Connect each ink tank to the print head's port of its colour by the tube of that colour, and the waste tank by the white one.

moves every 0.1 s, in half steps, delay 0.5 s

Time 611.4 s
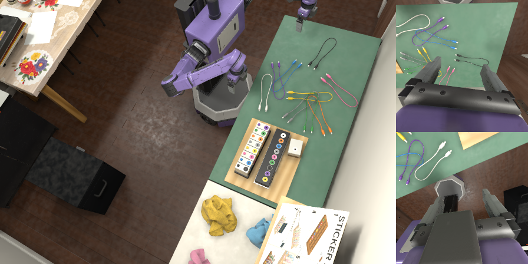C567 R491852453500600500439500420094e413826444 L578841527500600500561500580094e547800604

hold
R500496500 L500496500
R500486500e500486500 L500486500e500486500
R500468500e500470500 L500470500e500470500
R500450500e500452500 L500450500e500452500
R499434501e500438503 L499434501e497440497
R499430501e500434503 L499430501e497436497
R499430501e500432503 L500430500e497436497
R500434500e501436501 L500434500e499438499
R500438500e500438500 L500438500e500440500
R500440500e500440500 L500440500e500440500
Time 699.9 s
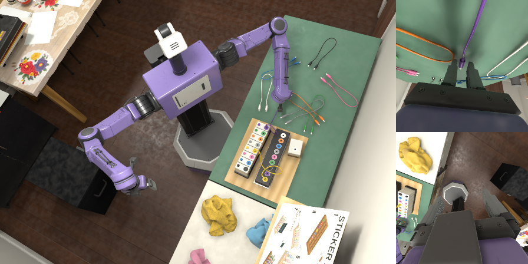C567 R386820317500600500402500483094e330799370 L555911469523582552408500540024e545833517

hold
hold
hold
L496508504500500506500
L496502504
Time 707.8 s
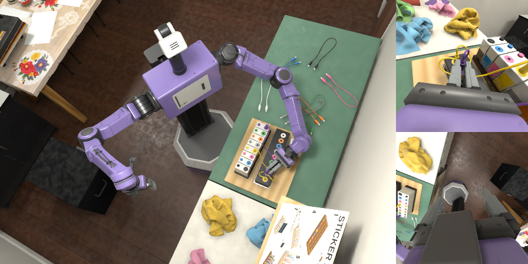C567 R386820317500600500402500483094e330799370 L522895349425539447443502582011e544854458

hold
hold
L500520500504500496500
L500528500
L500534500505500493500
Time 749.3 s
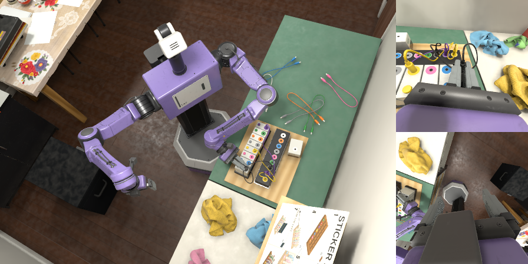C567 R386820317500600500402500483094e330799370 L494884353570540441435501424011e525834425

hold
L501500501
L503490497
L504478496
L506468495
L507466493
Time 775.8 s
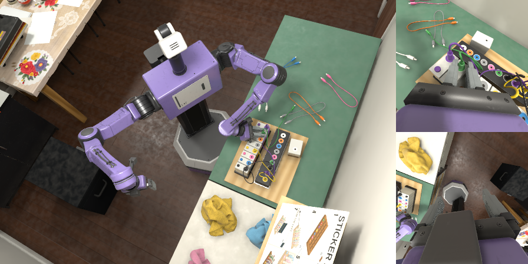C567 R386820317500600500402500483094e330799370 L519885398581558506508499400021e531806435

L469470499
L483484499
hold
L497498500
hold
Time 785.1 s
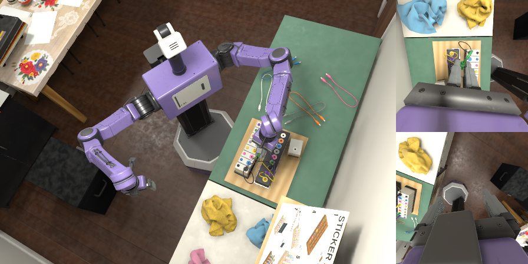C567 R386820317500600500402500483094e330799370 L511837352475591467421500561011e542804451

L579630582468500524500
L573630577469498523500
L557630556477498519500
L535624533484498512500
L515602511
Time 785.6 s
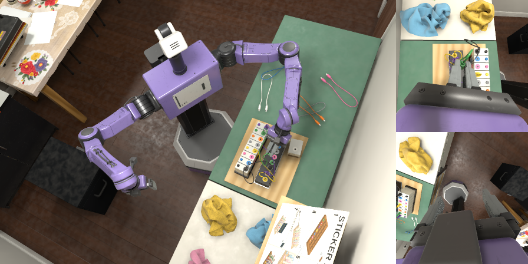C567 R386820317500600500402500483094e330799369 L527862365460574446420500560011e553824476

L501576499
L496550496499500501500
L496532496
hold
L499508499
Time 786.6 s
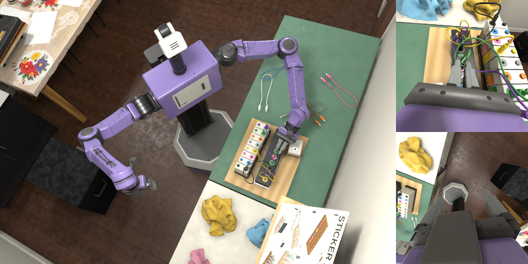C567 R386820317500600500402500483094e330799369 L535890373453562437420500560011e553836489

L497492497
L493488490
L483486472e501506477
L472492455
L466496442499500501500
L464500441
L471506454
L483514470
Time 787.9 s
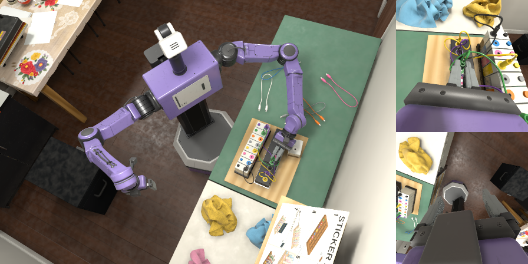C567 R386820317500600500402500483094e330799370 L529889362452561437420500560011e553838479

L501518499
L510512499
L520506495
L531502493
L540502490
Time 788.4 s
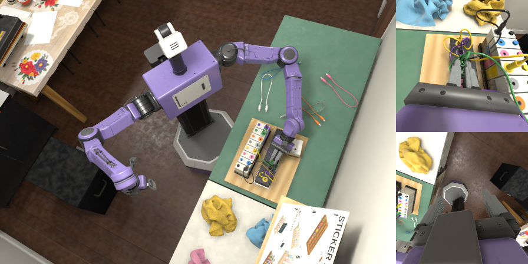C567 R386820317500600500402500483094e330799370 L528894361452561437420500560011e552840478

L546502491
L541500492
L528494496
L510478502
L498466521
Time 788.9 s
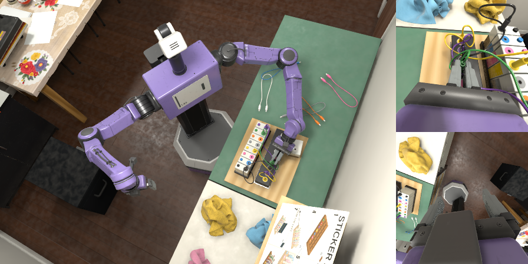C567 R386820317500600500402500483094e330799370 L531895361452561437420500560011e552841476

L492462545501500499500
L493470563
L493482569
L495492559
L497498544
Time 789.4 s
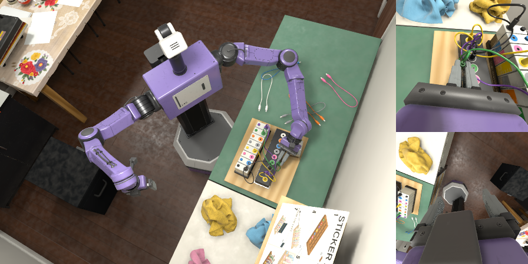C567 R387820317500600500402500483094e330799370 L536893360453561437420500560011e552840476

L496500525
hold
hold
hold
hold
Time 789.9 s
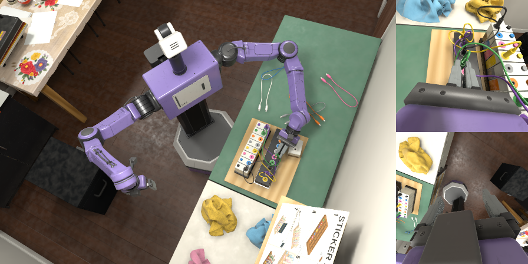C567 R386820317500600500402500483094e330799369 L535890371453562437420500560011e553837487

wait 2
L497490497
L495482491
L484480480
L473486465497500500500
L465492453
L464498452
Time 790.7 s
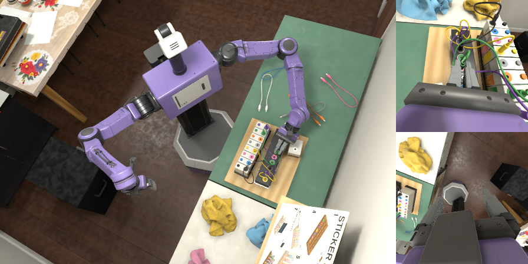C567 R386820317500600500402500483094e330799370 L535890373453562437420500560011e553837489

L470506462
L481516477
L491530490
L497540497
L500540500
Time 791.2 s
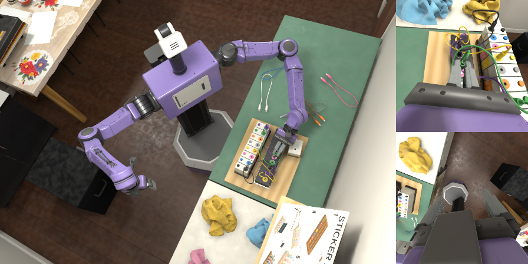C567 R386820317500600500402500483094e330799370 L531887367453561437420500560011e553837484

L500534500
L500524500
L500518500
L500514500
L500514500
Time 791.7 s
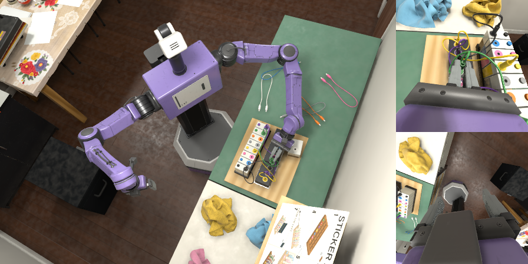C567 R386820317500600500402500483094e330799370 L528891364453561436420501560011e553839480

L500516500501500499500
L500518500
hold
L500516500
hold
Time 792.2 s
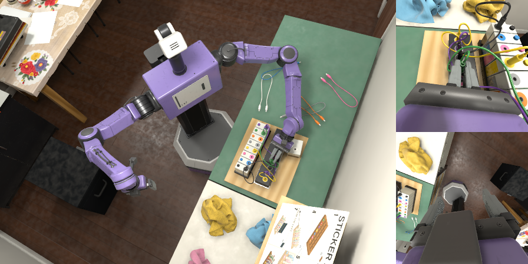C567 R386820317500600500402500483094e330799370 L528896363453561436420501560011e552840480

hold
hold
L500524500506500497500
L500534500
L500540500507500496500
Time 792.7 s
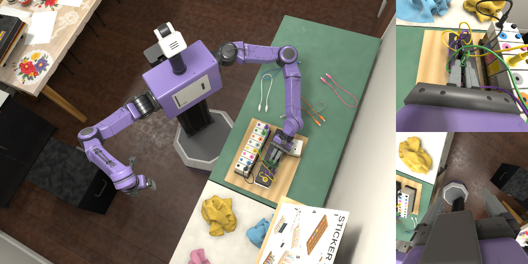C567 R386820317500600500402500483094e330799369 L528897363453561436420501560011e552841479

L500542500
L500542500
L500542500509500498500
hold
hold
hold
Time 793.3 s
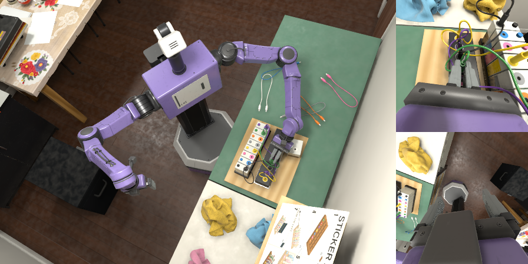C567 R386820318500600500402500483094e330799369 L528897363454561436420502560011e552841479

L500536500
L500524500507500502500
L501512501506500503500
L501506501504500504500
L501504501
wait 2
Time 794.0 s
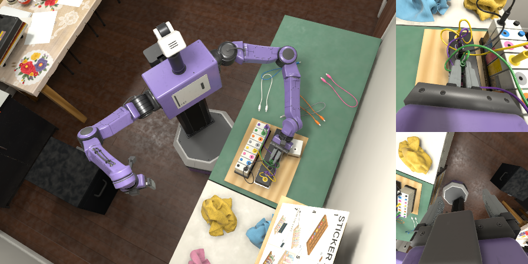C567 R386820318500600500402500483094e330799370 L528898363454561436420503560011e552841479

hold
L501504501501500504510
hold
L501504501
hold
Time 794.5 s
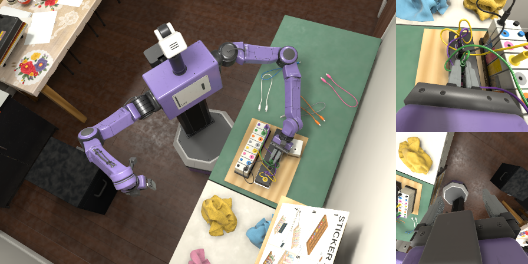C567 R386820317500600500402500483094e330799370 L528898363454561436420502560011e552841479

L507498507
L513484518
L523470528
L528454537
L527454538
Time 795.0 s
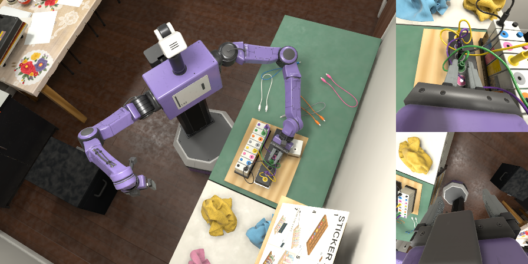C567 R386820317500600500402500483094e330799370 L528898364453561436420501560021e552841479

L521462532
L515474522
hold
L504494504
hold
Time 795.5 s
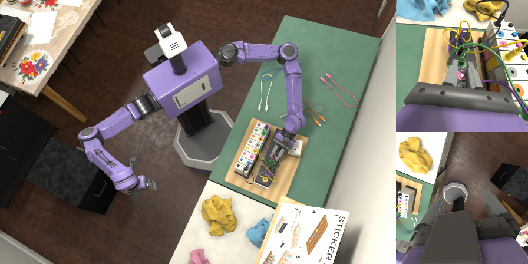C567 R386820317500600500402500483094e331799369 L532892369453561436420501560021e553839485

hold
hold
hold
hold
L487504482500500500491
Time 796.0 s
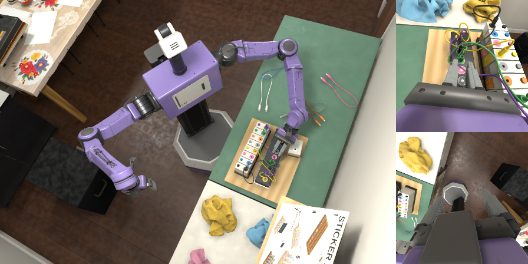C567 R386820317500600500402500483094e330799370 L534889371453561436420500560021e553837487

L473510465
L461514449
L458516443
L466512455
hold
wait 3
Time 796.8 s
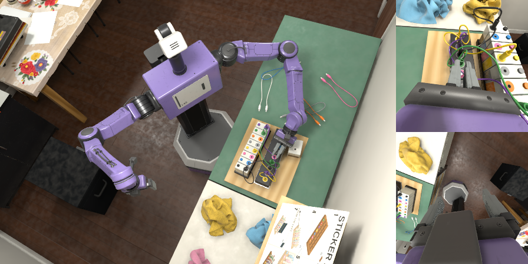C567 R386820317500600500402500483094e330799370 L530891366452561436420500560012e553838482

L500500500500500500487
hold
hold
hold
hold
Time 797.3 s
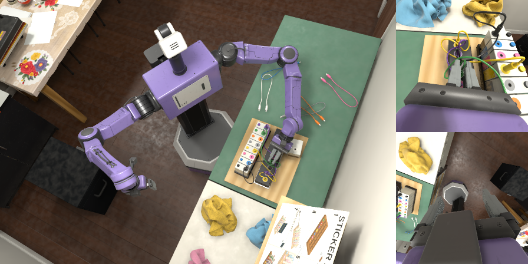C567 R386820317500600500402500483094e330799370 L527892362453561436420500560012e553839478

L500504500
L500508500
L500510500
L500512500
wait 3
L500524497506500497500
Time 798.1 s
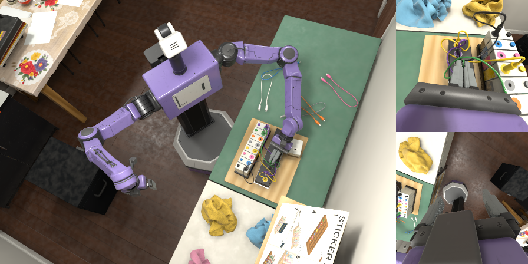C567 R386820317500600500402500483094e330799370 L527892362453561436420501560006e553839478

L500532497507500496500
L500540497509500495500
L499544499
hold
hold
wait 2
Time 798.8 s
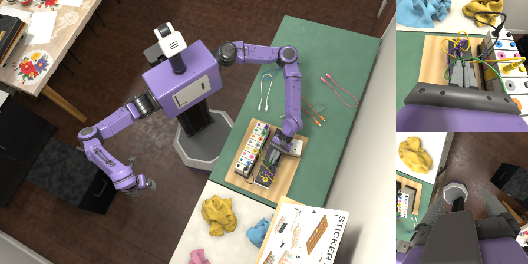C567 R386820318500600500402500483094e330799370 L527892361454562436420502560006e553839477

hold
L500538500
L500528500507500502500
L501518501503500503500
L501512501
L501510501501500504500
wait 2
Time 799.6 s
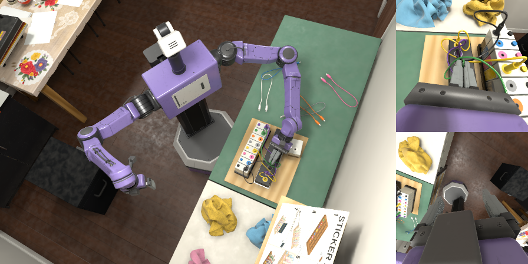C567 R386820318500600500402500483094e330799370 L527892361454562436420502560006e553839477

hold
hold
L499524499506500497500
L499536499509500495500
L497544497510500493500
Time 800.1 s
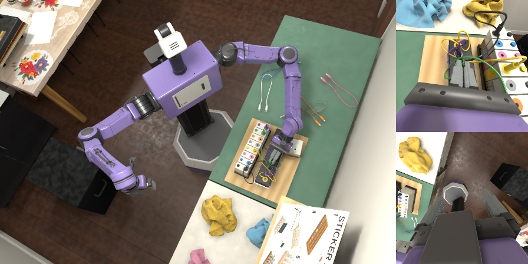C567 R386820317500600500402500483094e330799370 L527892361453560436420501560006e553840478

L499548499
hold
L499548499
hold
hold
L506506495501500501500
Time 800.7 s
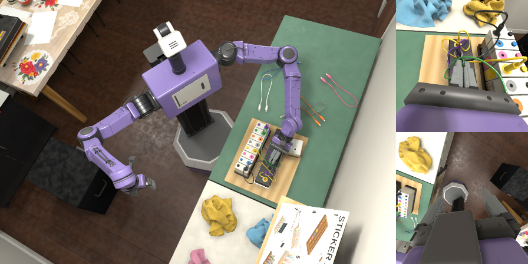C567 R386819318500600500402500483094e330799369 L527892361454562436420502559006e553839477

hold
hold
hold
hold
L503504494499498499515
hold
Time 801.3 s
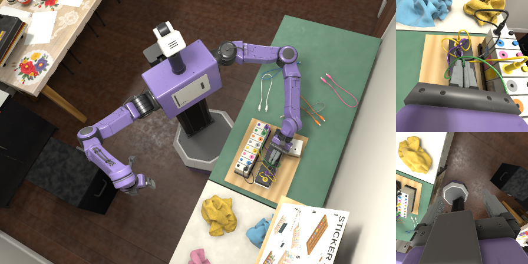C567 R386820318500600500402500483094e330799370 L527893361454562436420502560006e553839477

L502506496
hold
L500498503
L507488510
L516474520
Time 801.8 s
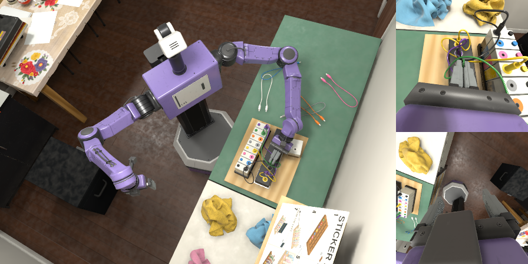C567 R386820317500600500402500483094e330799370 L527893361454562437420501560021e553839477

L524460532
L528452539
L523456536
L519466526
L512480516
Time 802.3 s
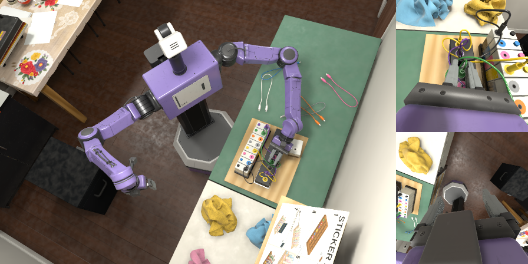C567 R386820317500600500402500483094e330799370 L528893361454562436420501559021e553839478

L507492507
hold
hold
hold
hold
